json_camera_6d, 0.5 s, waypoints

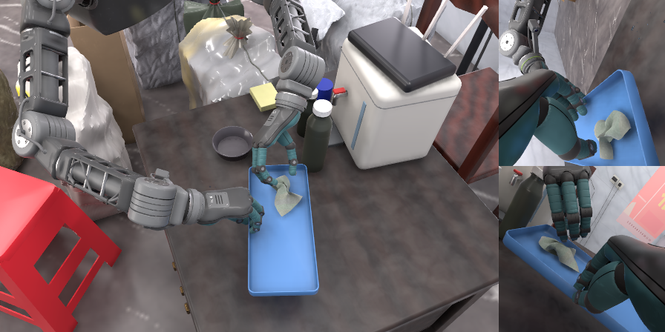R -2 109 880, 39 51 77, 90 -40 -19, 0, tips 15 40 124, 20 53 126, 4 52 125, -13 49 121. L 65 17 900, 30 92 24, 90 -36 26, 38, tips 15 -20 124, 21 -73 125, 4 -73 125, -13 -74 122. Base. Camera 879, 0 -62 -79
{"right": {"position": [-0.002, 0.109, 0.880], "rotation": [-0.205, -0.764, 0.612, 0.898, -0.396, -0.193], "gripper": 0.000, "thumb": [0.015, 0.040, 0.124], "index": [0.020, 0.053, 0.126], "middle": [0.004, 0.052, 0.125], "ring": [-0.013, 0.049, 0.121]}, "left": {"position": [0.065, 0.017, 0.900], "rotation": [-0.324, -0.135, 0.936, 0.897, -0.358, 0.258], "gripper": 0.038, "thumb": [0.015, -0.020, 0.124], "index": [0.021, -0.073, 0.125], "middle": [0.004, -0.073, 0.125], "ring": [-0.013, -0.074, 0.122]}, "base": [0.000, 0.000, 0.000]}

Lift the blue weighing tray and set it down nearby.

{"right": {"position": [-0.001, 0.134, 0.913], "rotation": [-0.205, -0.776, 0.596, 0.914, -0.370, -0.168], "gripper": 0.000, "thumb": [0.013, 0.065, 0.112], "index": [0.020, 0.032, 0.116], "middle": [0.005, 0.049, 0.123], "ring": [-0.012, 0.043, 0.118]}, "left": {"position": [0.044, -0.047, 0.900], "rotation": [-0.308, -0.150, 0.939, 0.909, -0.336, 0.245], "gripper": 0.038, "thumb": [0.015, -0.020, 0.124], "index": [0.021, -0.073, 0.125], "middle": [0.004, -0.074, 0.125], "ring": [-0.013, -0.074, 0.121]}, "base": [0.000, 0.000, 0.000]}
